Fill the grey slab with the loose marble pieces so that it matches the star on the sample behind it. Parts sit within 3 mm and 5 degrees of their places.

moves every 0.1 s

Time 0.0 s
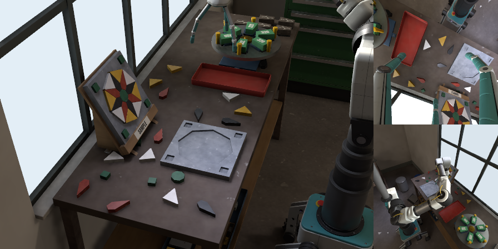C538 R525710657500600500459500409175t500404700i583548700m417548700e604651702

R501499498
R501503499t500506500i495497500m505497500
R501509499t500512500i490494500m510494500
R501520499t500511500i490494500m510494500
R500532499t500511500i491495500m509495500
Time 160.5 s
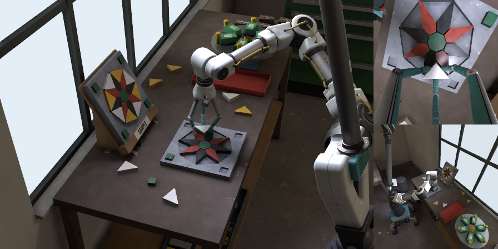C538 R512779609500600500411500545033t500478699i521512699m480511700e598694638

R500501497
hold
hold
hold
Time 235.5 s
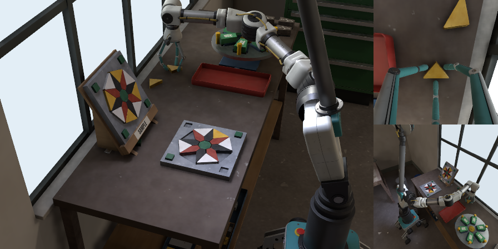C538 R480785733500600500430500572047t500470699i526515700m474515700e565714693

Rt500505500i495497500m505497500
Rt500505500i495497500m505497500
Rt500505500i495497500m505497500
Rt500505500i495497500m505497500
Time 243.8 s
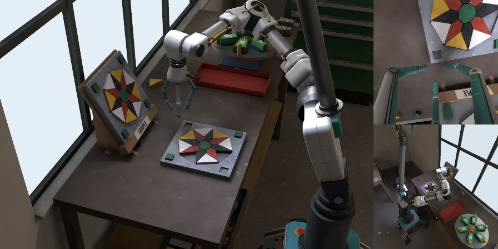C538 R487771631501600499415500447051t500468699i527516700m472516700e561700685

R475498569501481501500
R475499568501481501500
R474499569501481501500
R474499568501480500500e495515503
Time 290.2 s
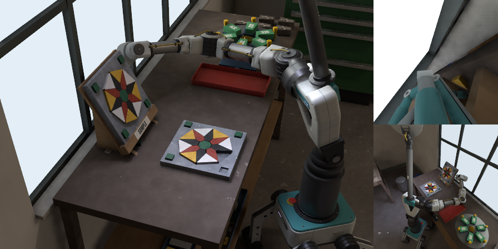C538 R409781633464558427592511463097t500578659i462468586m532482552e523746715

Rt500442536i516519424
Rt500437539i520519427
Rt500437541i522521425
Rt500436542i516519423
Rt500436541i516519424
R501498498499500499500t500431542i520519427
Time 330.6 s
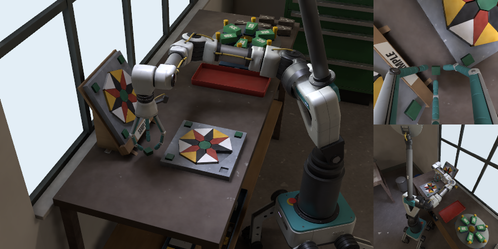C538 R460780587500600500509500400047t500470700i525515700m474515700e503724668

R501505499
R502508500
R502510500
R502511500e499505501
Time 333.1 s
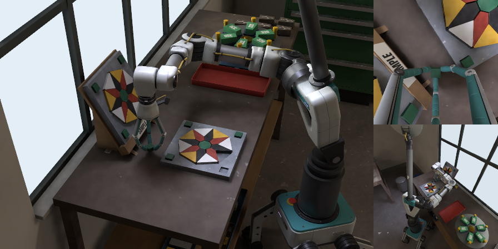C538 R462780586500600500512500401027t500480699i518511699m484509699e503723668

R551479477500487500500e501489494
R562487472500484500500e501491494
R568493469500483500500
R570497468500482499500
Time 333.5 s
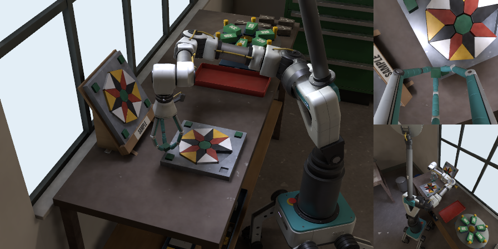C538 R479775579499600500527500404027t500480699i518511699m484509699e503720666

R571499468500481499500
R571499469500481499500
R572498469500481499500e499495473
R571499469500482499500
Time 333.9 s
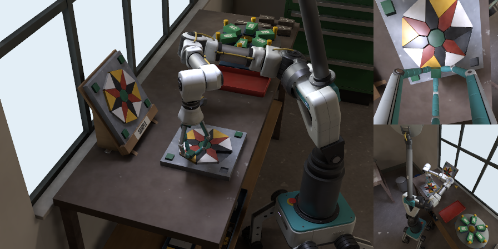C538 R501775569500600500546500411027t500480699i518511699m484509699e502719659

R569500469500483499500
R562502472500485500500
R553505476500488500500
R538508483500491500500
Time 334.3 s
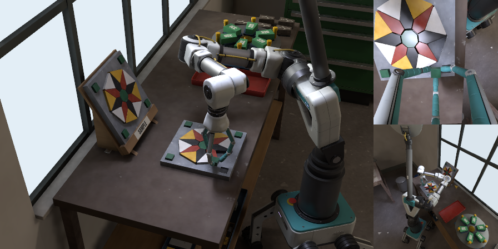C538 R521776560500600500561500421027t500480699i518511699m484509699e503717649

R525511489500494499500
R513509494500496499500
hold
hold
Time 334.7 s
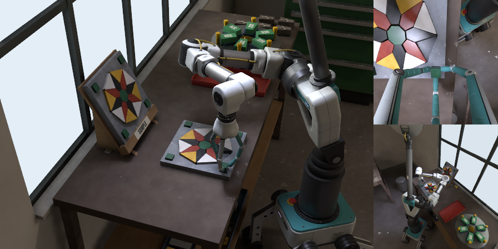C538 R528779558500600500565500424027t500480699i518511699m484509699e503719645

hold
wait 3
R501500499500501500500
hold
R500501499
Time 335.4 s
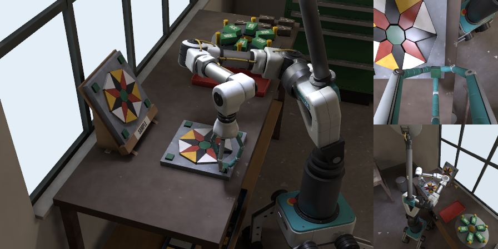C538 R528779558500600500565500424027t500480699i518511699m484509699e503719645

R500501499
R501502499
R501503499
R501504499
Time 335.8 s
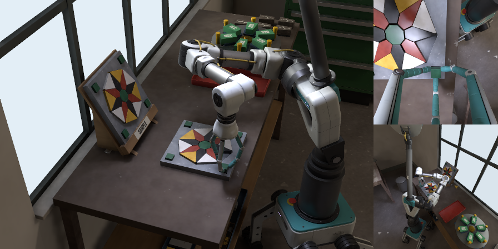C538 R527780558501600500565499424027t500480699i518511699m484509699e503719645

R501504499
hold
hold
hold
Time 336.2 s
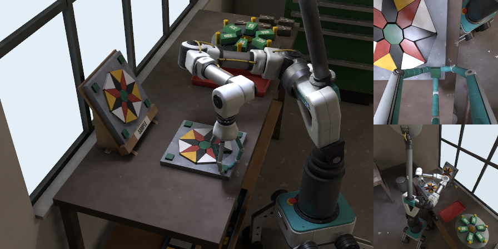C538 R527781557501600500565500424027t500480699i518511699m484509699e502720645

hold
Ri492493497
Rt500504499i494495498m506497498
R501498500t500502499i498498499m502499499
Rt500499500i500501500m499500500
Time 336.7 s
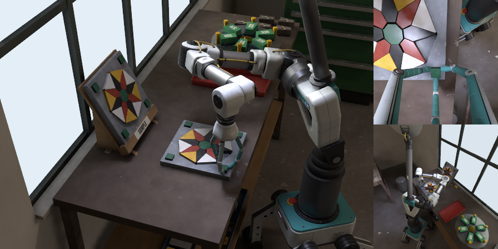C538 R527781557501600500565500424028t500479699i518511700m484509699e502720645

Rt500499500i501501500m499501500
Rt500498500i501501500m498501500
Rt500498500i502501500m498501500
Rt500498500i502501500m498501500
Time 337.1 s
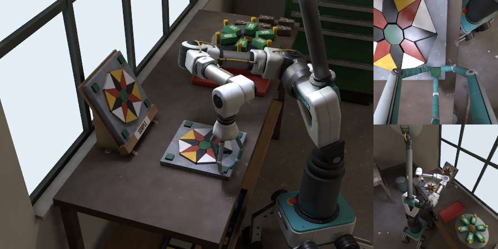C538 R527781558501600500565500424033t500477699i520512700m481511700e502720645

Rm497502500
Ri501500500
hold
hold
R501491499500501500500t500494500i505502500m495503500
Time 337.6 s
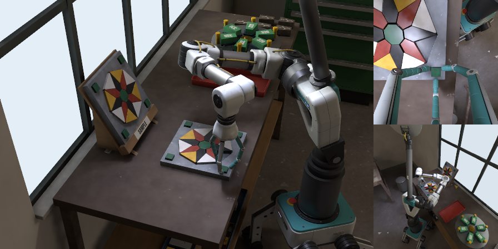C538 R527781558500600500565500424036t500476699i522513700m479512700e502720645

R501483501t500492500i506503500m494503500
R497473511500503501500m495503500
R493470524500505501500t500498500e502484526
R486474541500507500500e502487544
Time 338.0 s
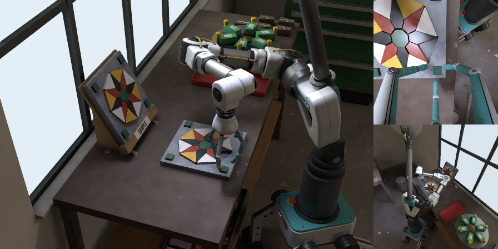C538 R526775560500600500563500422051t500468699i527516700m473516700e503717648

R481481554500509500500
R477489564500510500500
R476494568501511500500
R476497569501511500500
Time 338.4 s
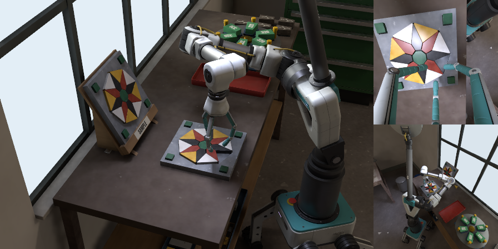C538 R520770576500600499556499417051t500468699i527516700m472516700e504715668

R476499569501512500500e517509573
R476500570501512500500
R476499570501512500500
R476499569501512500500
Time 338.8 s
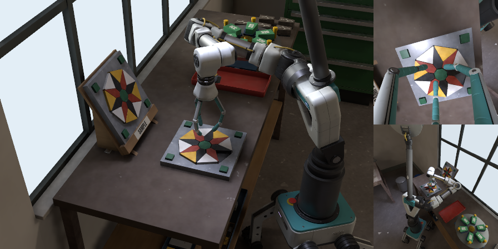C538 R511770601500600499543499410051t500468699i527516700m472516700e510718690

R476499569501513500500
R476499569501513500500
R476499569501513500500e536514556
R476499570501513500500e538513552
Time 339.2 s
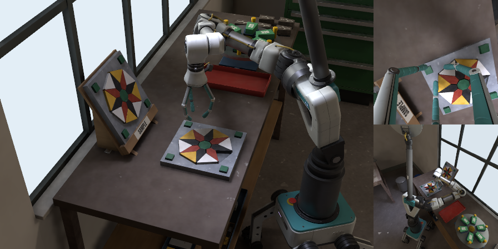C538 R503770623500600499530499405051t500468699i527516700m472516700e519723709

R476499570501513500500e540511549
R475499570501513500500
R474499569501513500500
R469499566501513500500
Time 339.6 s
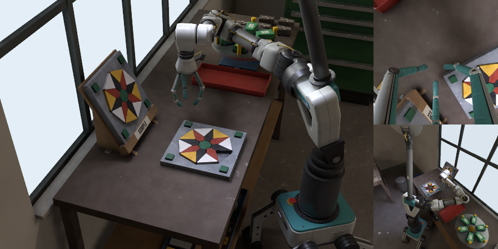C538 R495770642501600499518499402051t500468699i527516700m472516700e532726724

R463499561501513501500
R453499552501513501500
R444499541501513501500e497503498
R436499528501512501500e483501486
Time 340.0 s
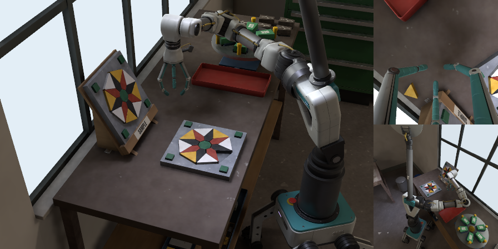C538 R480770662501600499502499400051t500468699i527516700m472516700e536729728

R431499517501512501500e473498476
R428501509501511501500e467498469
R429504505501511501500e466498465
R438512503501509501500
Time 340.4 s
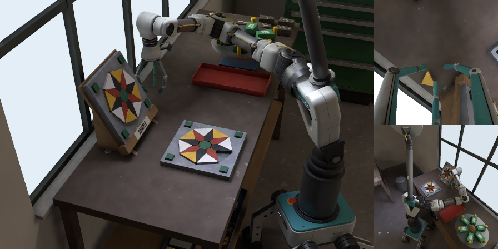C538 R458771667501600500490500401051t500468699i527516700m472516700e527728720

R450520502501508501500
R468525501500506501500
R483524500500505501500
R494516499
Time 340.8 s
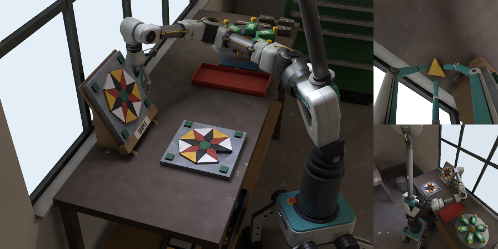C538 R445778668501600500482500402051t500468699i527516700m472516700e521729713

R499508499
hold
hold
hold
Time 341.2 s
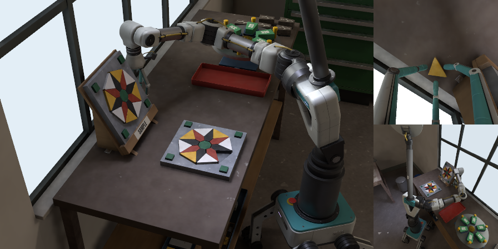C538 R444781668501600500481500402051t500468699i527516700m472516700e521731713

hold
R501500499
R501502498
R501504498
R501506498
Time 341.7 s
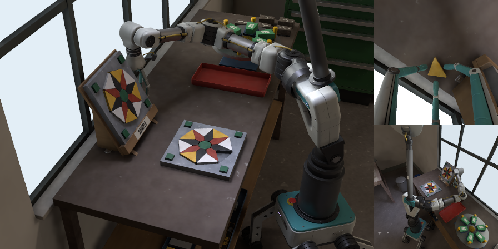C538 R444782668501600500481500402051t500468699i527516700m472516700e521731713

R501508499
R501509499
R501508499
R502506499
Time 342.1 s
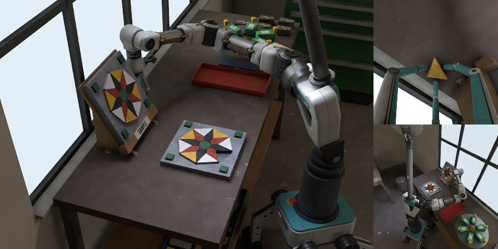C538 R444785668501600500481500402051t500468699i527516700m472516700e521732713

hold
hold
hold
Rt500502500i497498500m503498500
Rt500505500i495497500m505497500
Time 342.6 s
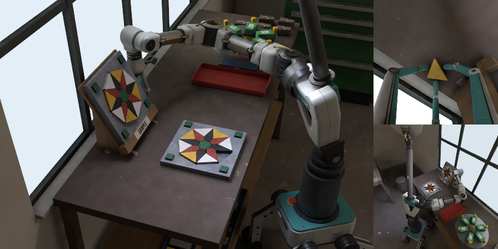C538 R444786668501600500481500402047t500469699i526515700m474515700e522733714

Ri495497500
Rt500505500i495497500m505497500
Rt500504500i495497500m505497500
Rt500504500i495497500m505497500
Rt500505500i499500499m500500499
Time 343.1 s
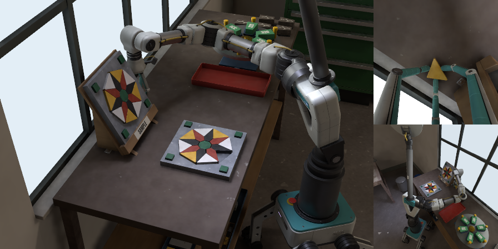C538 R444786668501600500481500402035t500476699i520511700m479512700e522733714

Rt500503499i494497498m506497498
Rt500506498i489494496m511494496
hold
Rm510495497
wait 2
R501492499
